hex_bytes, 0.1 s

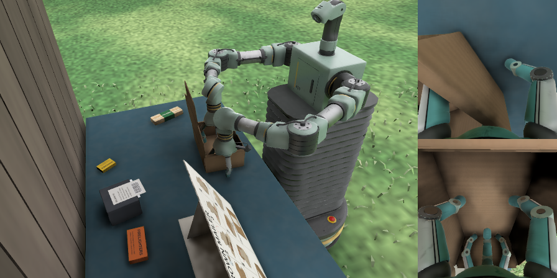R 4 815 1052, 3 99 -14, 96 -7 -28, 87, tips 0 -52 147, 44 25 147, -45 26 147. L 36 836 908, -1 100 1, 23 1 -97, 70, tips 0 44 146, 38 -19 146, -38 -19 146. Base. Camera 853, -2 61 79, 100 3 0

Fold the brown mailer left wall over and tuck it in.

76A85480B78672E7FF61080080080080080080080080080080080080080080080083F8008008007F17FB8047F17FC804800800800
